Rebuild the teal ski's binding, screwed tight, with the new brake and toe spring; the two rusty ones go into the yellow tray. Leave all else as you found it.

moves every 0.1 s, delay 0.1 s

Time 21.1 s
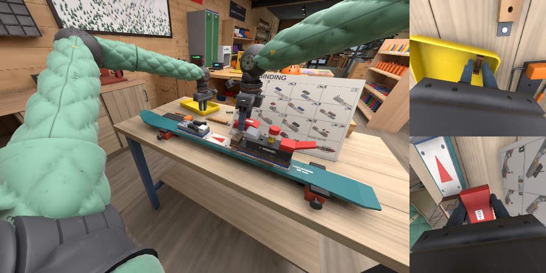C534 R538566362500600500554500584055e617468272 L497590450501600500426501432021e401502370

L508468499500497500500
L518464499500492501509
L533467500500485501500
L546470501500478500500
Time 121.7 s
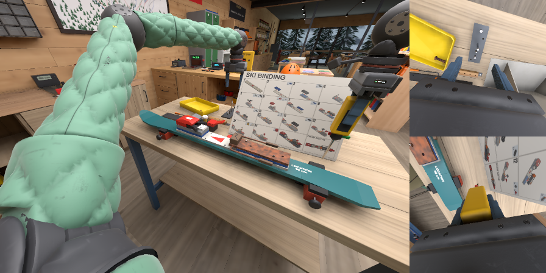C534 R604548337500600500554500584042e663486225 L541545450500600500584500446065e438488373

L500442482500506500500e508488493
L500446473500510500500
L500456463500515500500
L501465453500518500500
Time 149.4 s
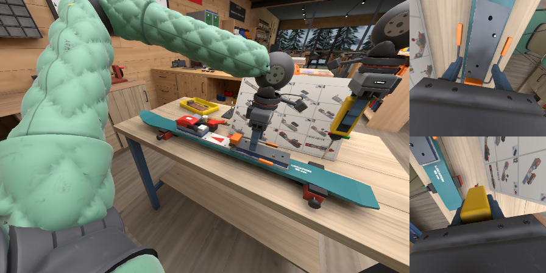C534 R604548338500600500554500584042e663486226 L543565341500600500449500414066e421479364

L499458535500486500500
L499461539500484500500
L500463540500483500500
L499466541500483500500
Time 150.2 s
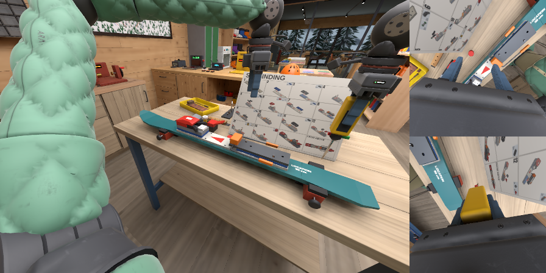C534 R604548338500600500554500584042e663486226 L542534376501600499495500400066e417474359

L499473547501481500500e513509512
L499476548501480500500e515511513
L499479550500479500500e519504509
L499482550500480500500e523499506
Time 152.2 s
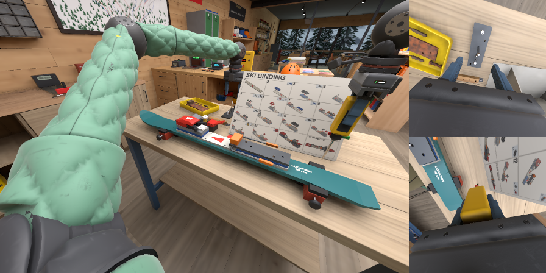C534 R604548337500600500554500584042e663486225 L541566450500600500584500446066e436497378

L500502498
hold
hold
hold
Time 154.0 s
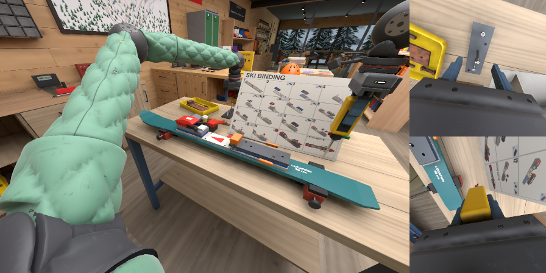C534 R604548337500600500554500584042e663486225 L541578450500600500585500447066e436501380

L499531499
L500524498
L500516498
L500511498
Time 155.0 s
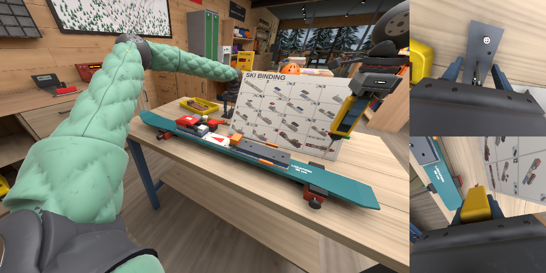C534 R604548337500600500554500584042e663486225 L541592450500600500585500447066e437506382

L500498499500500500460
L500498498500500500490
L500498498500500500490
L500498499500500501490
L500498499
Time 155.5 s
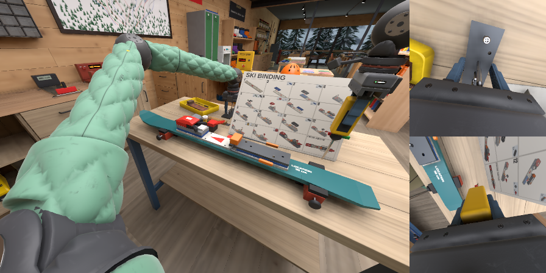C534 R604548337500600500554500584042e663486225 L541592450500600500585500447055e437505382

hold
L500498498500500500500
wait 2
L500496499
L500492499
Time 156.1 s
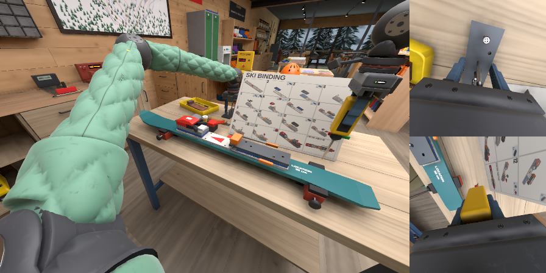C534 R604548337500600500554500584042e663486225 L541592450500600500585500447055e437505382

L500483499
L500473498
L500461498e506495498
L500454498
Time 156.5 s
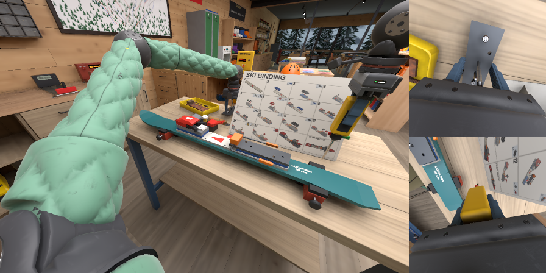C534 R604548337500600500554500584042e663486225 L541584450500600500585500447055e436502380

L499450499
L500450499
L500450498
L501450498
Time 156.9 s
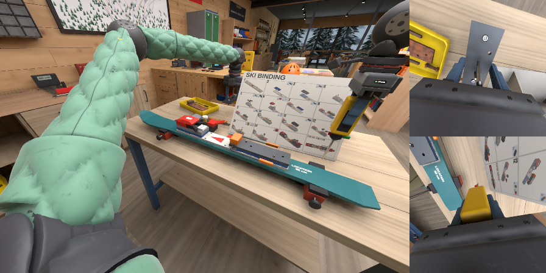C534 R604548337500600500554500584042e663486225 L541564450500600500585500447055e436495377

L501446496500501500500
L501442492500503500500
L500442486501505500500
L500444480501507500500
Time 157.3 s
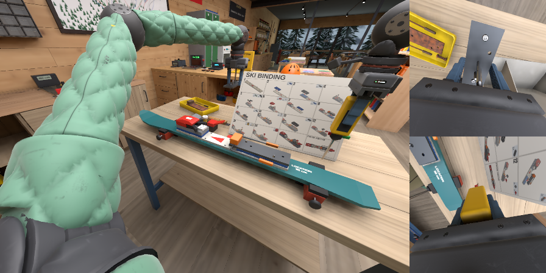C534 R604548337500600500554500584042e663486225 L541541448500600500583500444055e437486372

L502448471500510500500
L503453464500513501500e502489493
L503462456500517501500e498491494
L503470449499519500500
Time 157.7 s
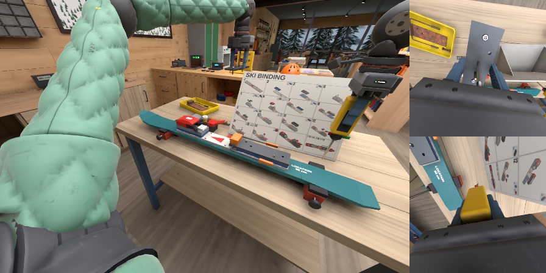C534 R604548337500600500554500584042e663486225 L542521436500600501572501431055e434479367

L503480445499521500500
L503488443500522500500
L504496441500522500500
L504502442499522500500
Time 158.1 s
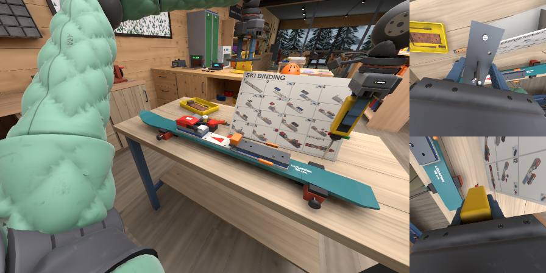C534 R604548337500600500554500584042e663486225 L543514413500600501548501412055e426476363

L504507440499523500500e494505502
L504511442499522500500e496507504
L503515443499522500500e498507504
L503518444499521500500e500506505
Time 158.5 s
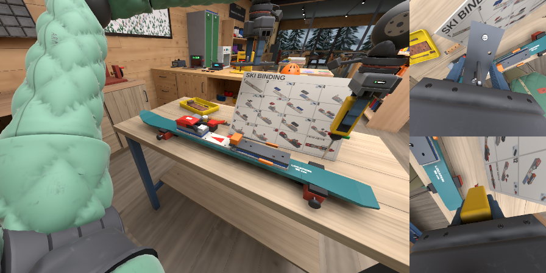C534 R604548338500600500554500584042e663486226 L545517388500600501516501401055e421477362

L503521446499521500500e503506506
L504524446500521500500e505507507
L504527447500520500500e507508508
L503530449499519500500e510508509
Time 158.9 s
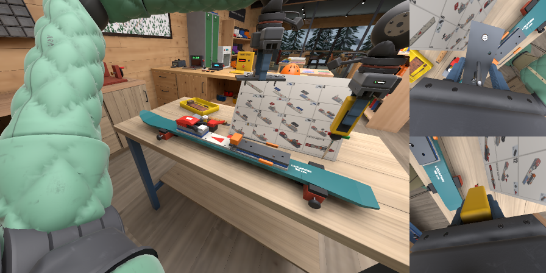C534 R604548338500600500554500584042e663486226 L547527365500600501485501401055e421478363

L503533452499518500500e512508510
L503536454499517500500e515509510
L502540458499516500500e517511511
L502544462499515500500e519512513
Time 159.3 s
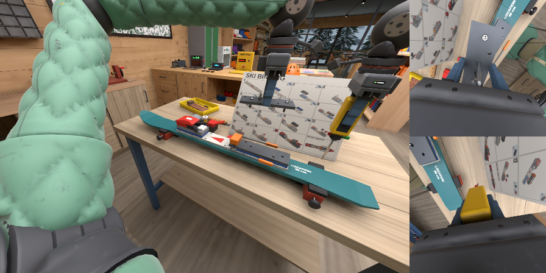C534 R604548338500600500554500584042e663486226 L548542346500600501460501408055e425481366

L502546472500511500500e519514514
L501545480500507500500e518515514
L499535489499504500500
L499519495
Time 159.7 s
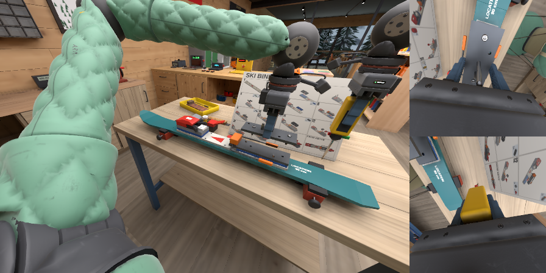C534 R604548338500600500554500584042e663486226 L549562335500600500447500415055e430485370

L499507498
hold
hold
hold
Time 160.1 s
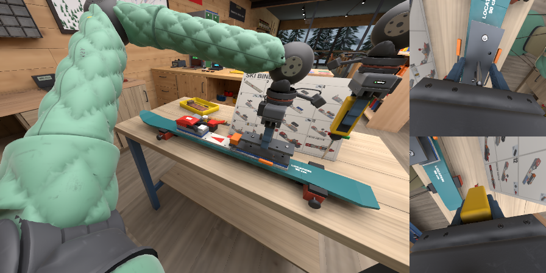C534 R604548338500600500554500584042e663486226 L549565335500600500446500416055e431486371

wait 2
L499498500
hold
L499499500
hold
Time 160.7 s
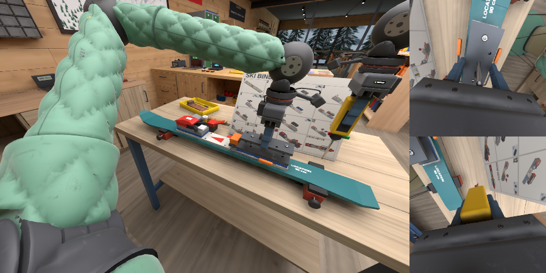C534 R604548338500600500554500584042e663486226 L549565335500600500446500416055e431486371

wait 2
L499499499
L499501499501500499500
L499503499
L499503499
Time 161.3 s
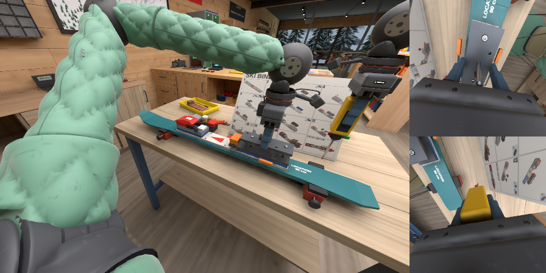C534 R604548338500600500554500584042e663486226 L549566335501600500446501416055e430486371

L499503499
L499504499
L499504499
L500504499
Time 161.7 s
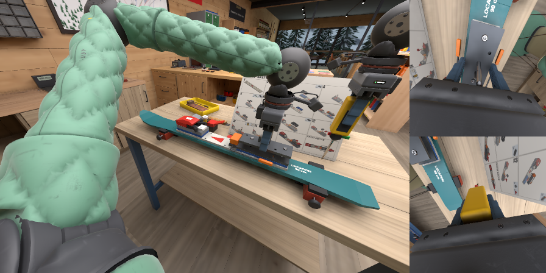C534 R604548338500600500554500584042e663486226 L549569335501600501446501416055e431487371

L500504499
L500503499
L499503499
L499503499
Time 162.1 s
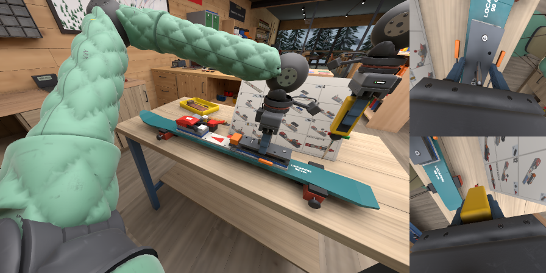C534 R604548338500600500554500584042e663486226 L549571335501600500446501416055e431487372

L499503499
L500503499e505508505
L499502499
hold
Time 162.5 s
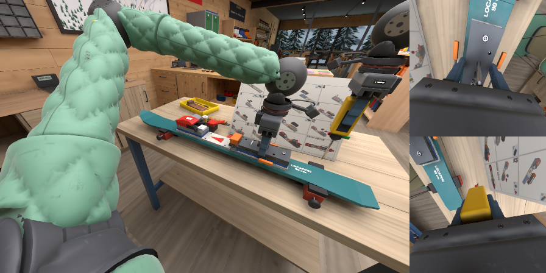C534 R604548338500600500554500584042e663486226 L549573335501600500446501416055e432488373

hold
L500500499500500500513
hold
hold
hold
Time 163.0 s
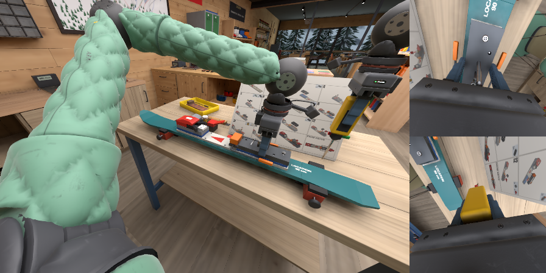C534 R604548338500600500554500584042e663486226 L549573335500600500446500416068e432489373

hold
hold
L499498499501500500460
L499499500501500500460
L499499499500500500460
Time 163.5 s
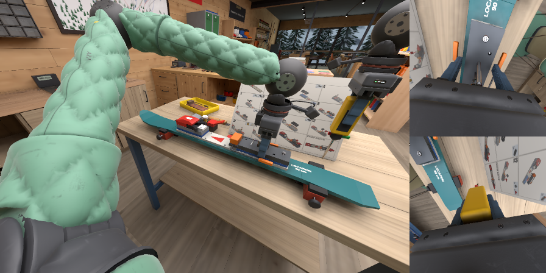C534 R604548338500600500554500584042e663486226 L549573335500600501447501416068e432488373

L499499499500500500460
L500499499500500500490
L500499499500500500490
L499498499500500500490
hold
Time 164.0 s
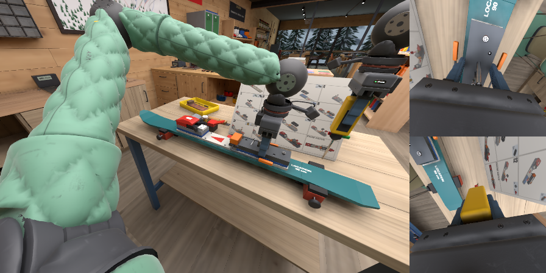C534 R604548338500600500554500584042e663486226 L549573335500600501447501415055e432488373

hold
hold
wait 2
L500497500
L500496500
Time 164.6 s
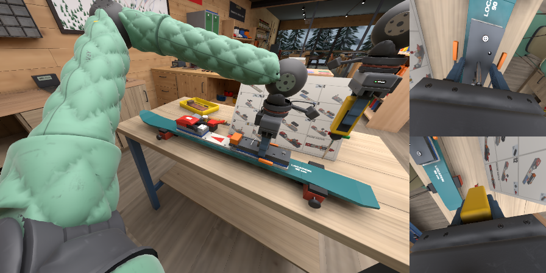C534 R604548338500600500554500584042e663486226 L549573335500600501447501415055e432488373

L500495499
L500495499
L500494499
L500494499
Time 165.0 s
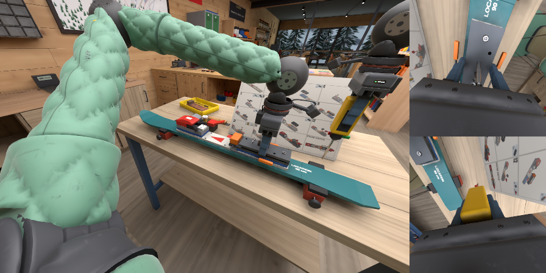C534 R604548338500600500554500584042e663486226 L549572335499600501446501416055e433487372

L500494499
hold
hold
hold
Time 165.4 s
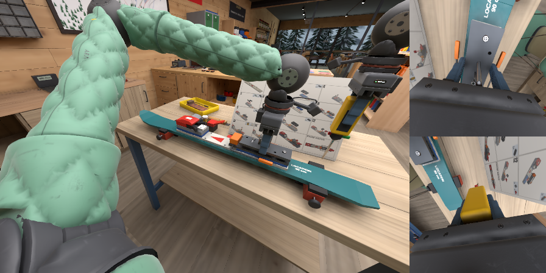C534 R604548338500600500554500584042e663486226 L549571335500600501447501415055e432487372

hold
L500496500
L499493499
L499491499
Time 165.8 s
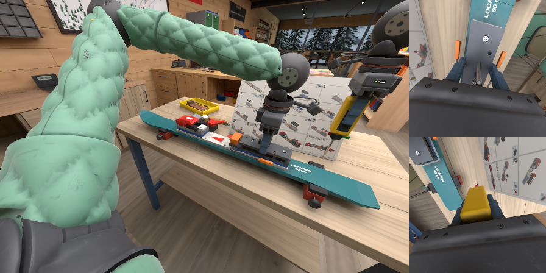C534 R604548338500600500554500584042e663486226 L549570335500600501447501415055e432487372

L499490499
L500490499
L500491499
hold
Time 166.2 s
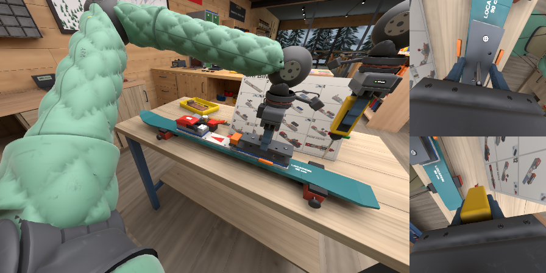C534 R604548338500600500554500584042e663486226 L549567335500600501447501415055e431485371

L499497499
hold
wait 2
L499500499
L499502499e504508506
